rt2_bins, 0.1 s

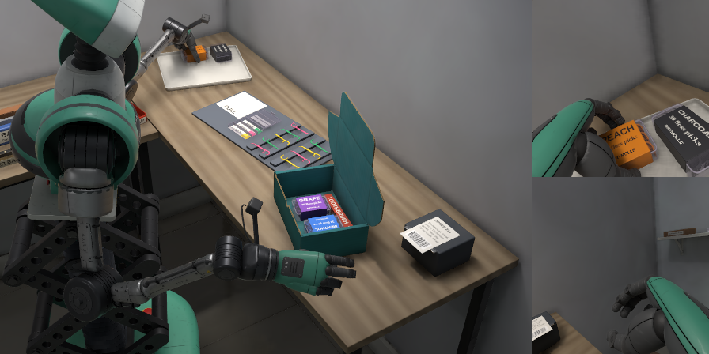R 516 -435 194, 74 35 -58, 63 -66 40, 24, tips 15 27 124, 24 66 125, 6 66 125, -10 41 66, -22 39 59. L 291 829 25, 32 21 -92, 17 -97 -16, 66, tips 16 -6 125, 24 -87 125, 6 -87 125, -10 -40 66, -22 -39 59. Base. Camera 250 -1339 1120, 11 79 -61, 99 -13 0

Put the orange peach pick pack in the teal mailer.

0 128 128 128 128 128 128 191 128 128 128 128 128 128 128 128 128 128 128 128 128 128 128 128 128 128 128 128 128 122 128 126 128 128 130 128 128 130 128 128 128 128 128 128 128 128 128 128
